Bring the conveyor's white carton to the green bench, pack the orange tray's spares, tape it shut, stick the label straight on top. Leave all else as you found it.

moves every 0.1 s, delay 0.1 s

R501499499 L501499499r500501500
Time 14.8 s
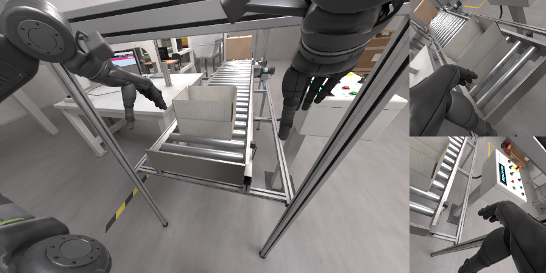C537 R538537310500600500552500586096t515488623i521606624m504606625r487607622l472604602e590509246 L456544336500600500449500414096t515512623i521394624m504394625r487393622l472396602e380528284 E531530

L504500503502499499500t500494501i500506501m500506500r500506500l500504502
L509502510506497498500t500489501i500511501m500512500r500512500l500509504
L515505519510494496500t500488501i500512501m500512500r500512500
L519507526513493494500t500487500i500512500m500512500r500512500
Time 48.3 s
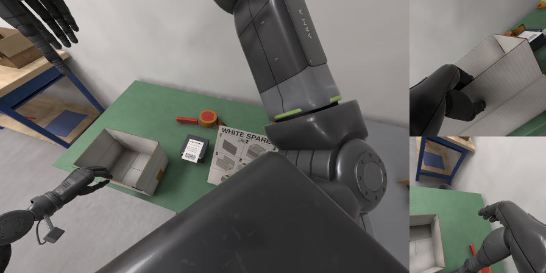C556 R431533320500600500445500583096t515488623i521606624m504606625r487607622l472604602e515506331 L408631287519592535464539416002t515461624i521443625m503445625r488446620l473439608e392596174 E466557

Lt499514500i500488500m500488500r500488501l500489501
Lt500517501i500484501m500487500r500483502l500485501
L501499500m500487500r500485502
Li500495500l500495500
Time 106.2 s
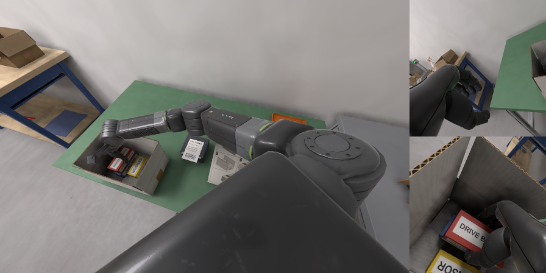C556 R402650315514598487405517526050t515514624i521579625m504579625r488578622l473588610e496585324 L354585265492594533522534409040t515480625i521426625m504425625r488426622l472423609e389572158 E466557

R502490500t500499500i500501500m500501500r500501500 L524533517502515501500t500516500i500484500m500485500r500485500l500486499
R501476500t500499500i500502500m500502500r500502500l500502499 L528539520503518501500t500518500i500483500m500483500r500483500l500485497
R501461501t500499500i500502500m500503500r500503500l500502499e499480510 L530543522503520501500t500518499i500483500m500483500r500483500l500486495
R501453500t500498500i500503500m500503500r500503500l500503499e499474512 L529541522503521501500t500516498i500485499m500484500r500486500l500490495
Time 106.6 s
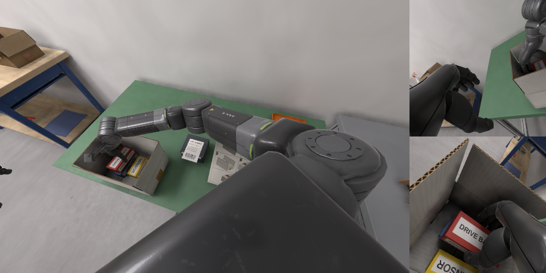C556 R402644315514598487405517526055t515511624i521581625m504581625r488580622l473589609e496583326 L363599272498593537502537407077t515499625i521406626m504407625r488407622l472405607e389573159 E466557

R502446500t500494500i500507500m500506500r500508500l500505498e498472512 L527530523503521502500l500492496
R502443500t500495500i500506500 L525517524503521502500r500494500
R506441502t500497500m500504500 L522498526500520503500
R512443504500499500500l500499501 L518484526496520504500
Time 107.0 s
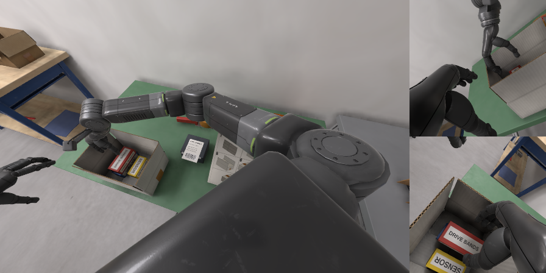C556 R402624316513598487405517526066t515506624i521587625m504586625r488587622l473594607e497574331 L373610281507592539475540412096t515512623i521394624m504394625r487394622l472397603e386578167 E466557

R526451509502496506500 L515468527493519506500
R538461514504494512500l500497502 L513460527492519507500
R550473518505492515500l500497501e564500532 L510457530493518507500
R555479519505492516500l500497501e570503527 L508462533493518506500
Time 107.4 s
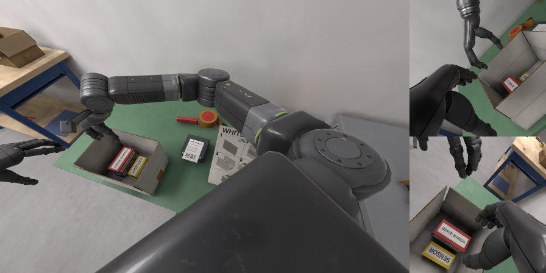C556 R412607320504600491403506522067t515506624i521587625m504587625r488588622l473592608e507567339 L379599291509595529450529418096t515512623i521394624m504394625r487393622l472396602e380582185 E466557

R557482520504492516500 L504474537491518506500
R556483519504492516500 L501486541489517506500
R556484520505491516500 L497497546488516507500
R555484520505491516500 L495505549488515507500
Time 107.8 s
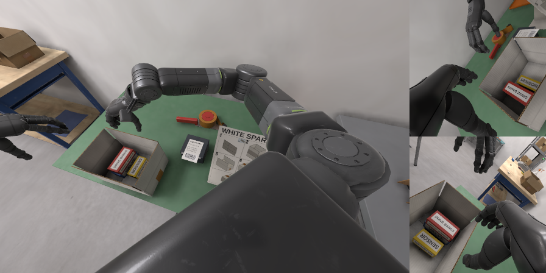C556 R435599328480598498402480509067t515506624i521587625m504587625r488588622l473588610e543570348 L379591308506599512428512431096t515512623i521394624m504394625r487393622l472396602e376577221 E466557

R549486517504493513500 L496508544490513506500
R538489513503495510500 L498507534492510505500
R522493507502497506500 L498504519
L498501506499502502500
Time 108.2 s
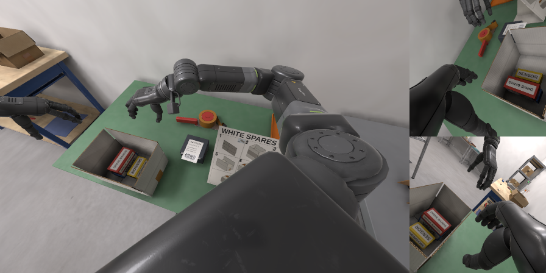C557 R449594334466594501406466500067t515506624i521587625m504587625r488588622l473588610e564569344 L377594321501600500419500442096t515512623i521394624m504394625r487393622l472396602e380569242 E466557

hold
L499499498
hold
L501499500500500500500
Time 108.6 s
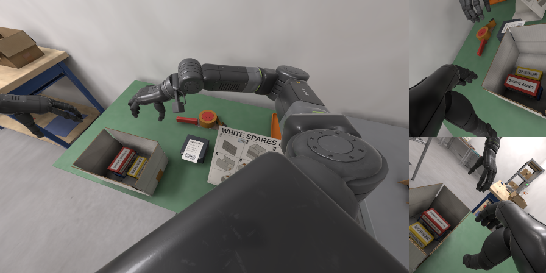C556 R449594334466594500406466500067t515506624i521587625m504587625r488588622l473588610e565569345 L377594322500600500418500442096t515512623i521394624m504394625r487393622l472396602e381569243 E466557

hold
hold
R501499499
hold
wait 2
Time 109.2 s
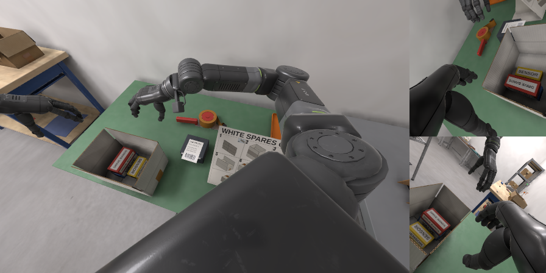C556 R449594334466594500406466500067t515506624i521587625m504587625r488588622l473588610e565569345 L377594322500600500418500442096t515512623i521394624m504394625r487393622l472396602e381569243 E466557

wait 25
B500501499
B497506494
B494514484
B490524473
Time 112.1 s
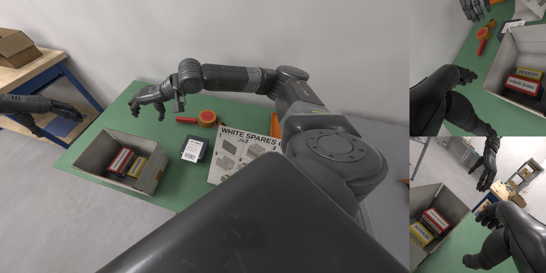C557 R449594334466594500406466500067t515506624i521587625m504587625r488588622l473588610e564569345 L376594321500600500418499442096t515512623i521394624m504394625r487393622l472396602e381569242 E466557

B486533464
B482542455
B480549447
L500499498 B479556440
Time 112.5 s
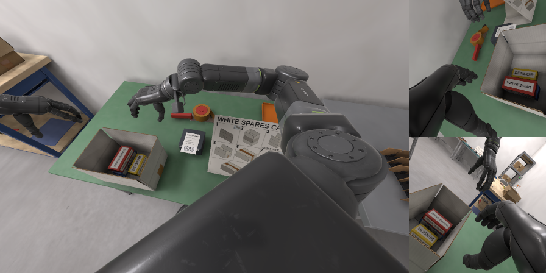C557 R449594333466594500406466500067t515506624i521587625m504587625r488588622l473588610e564569344 L376594321500600500418500442096t515512623i521394624m504394625r487393622l472396602e380569242 E466557

B477560435
B476563432
B475566429
B475567428
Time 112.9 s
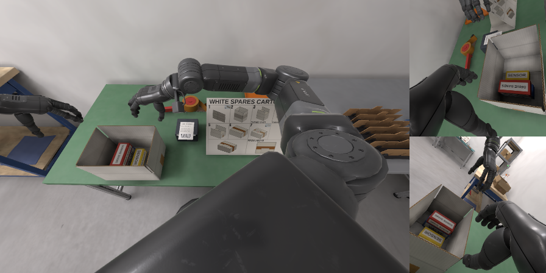C557 R449594334466594500406466500067t515506624i521587625m504587625r488588622l473588610e564569344 L376594322500600500418500442096t515512623i521394624m504394625r487393622l472396602e380569242 E466557

B476565430
B476564430
B477560434
B479555441
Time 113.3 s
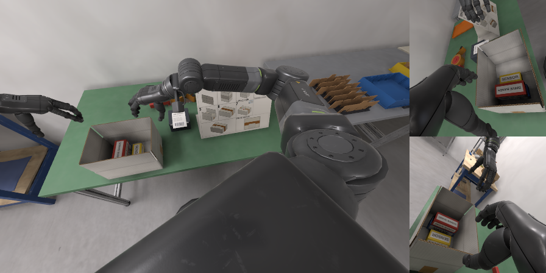C556 R449594334466594500406466500067t515506624i521587625m504587625r488588622l473588610e565569345 L377594322500600500418500442096t515512623i521394624m504394625r487393622l472396602e381569244 E466557

B481549448
B484542454
B487533463
B490524474
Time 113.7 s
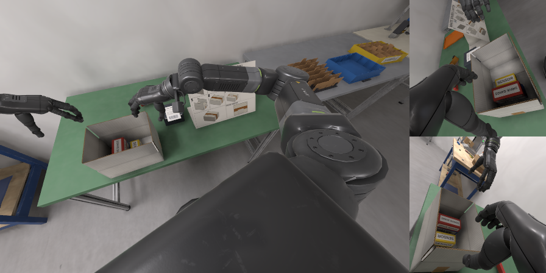C556 R449594335466594501406466500067t515506624i521587625m504587625r488588622l473588610e566569346 L377594322500600500418500442096t515512623i521394624m504394625r487393622l472396602e381569244 E466557

B493514484
hold
hold
hold
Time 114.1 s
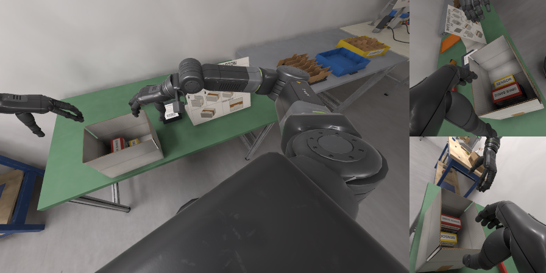C556 R449594334466594500406466500067t515506624i521587625m504587625r488588622l473588610e566569345 L377594322500600500418500442096t515512623i521394624m504394625r487393622l472396602e381569244 E466557

hold
hold
hold
hold
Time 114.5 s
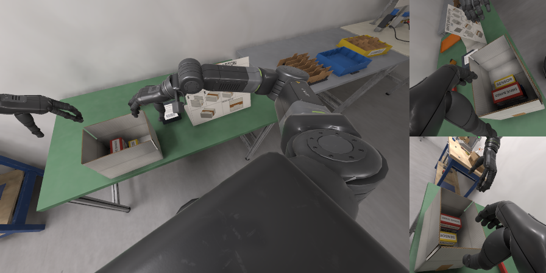C557 R449594334466594500406466500067t515506624i521587625m504587625r488588622l473588610e565569344 L377594321500600500418500442096t515512623i521394624m504394625r487393622l472396602e381569242 E466557

hold
hold
hold
hold
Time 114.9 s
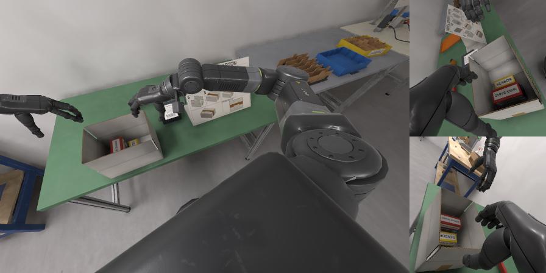C557 R449594334466594500406466500067t515506624i521587625m504587625r488588622l473588610e565569345 L377594322500600500418500442096t515512623i521394624m504394625r487393622l472396602e381569243 E466557

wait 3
E508499
E531495
E564489
E597482
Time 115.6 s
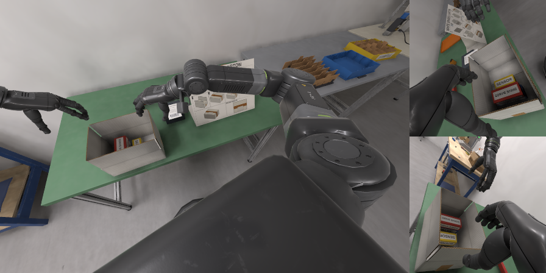C556 R456594337466594502406466506067t515506624i521587625m504587625r488588622l473588610e572569340 L382594329500600500415500447096t515512623i521394624m504394625r487393622l472396602e381569250 E470556

E618478
E623477
E609480
E578486
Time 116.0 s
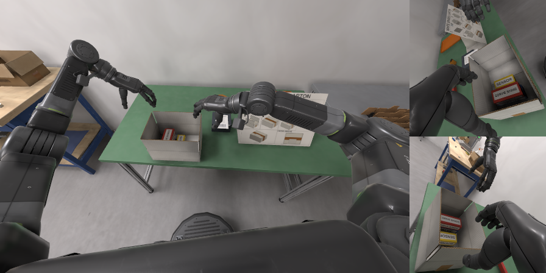C551 R508596344471594518419466548067t515506624i521587625m504587625r488588622l473588610e613571294 L439596371500600500400500492096t515512623i521394624m504394625r487393622l472396602e402571301 E497551

hold
hold
hold
hold
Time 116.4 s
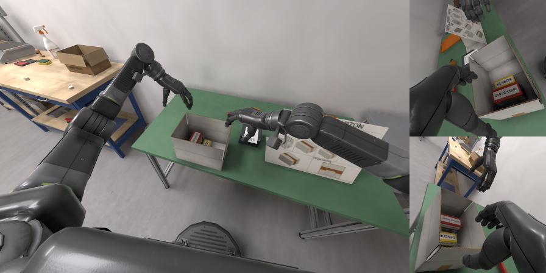C549 R531597340475594523431466564067t515506624i521587625m504587625r488588622l473588610e623571270 L469596380500600500401500512096t515512623i521394624m504394625r487393622l472396602e418571319 E509549

hold
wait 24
R507516502t500501500i500499500m500499500r500499500 L506515501
R514534506t500505500i500495500m500495500r500495500l499498500 L513532504
R519546508500499500500l499498500 L519544506
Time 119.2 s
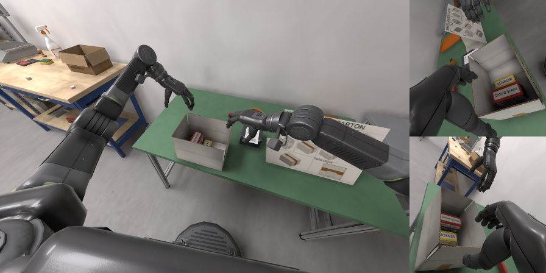C549 R533600341475594523431466564066t515506624i521587625m504587625r488587622l473588610e624572269 L471600381500600500401500513096t515512623i521394624m504394625r487393622l472396602e419572319 E509549

R519543508t500505500i500495500m500495500r500495500l499499499 L519541507
R512528505t500504500i500495500m500495500r500495500l499502499 L512526504
R505511501t500504500i500495500m500495500r500495500l499503498
Rt500504500i500495500m500495500r500495500l499506498
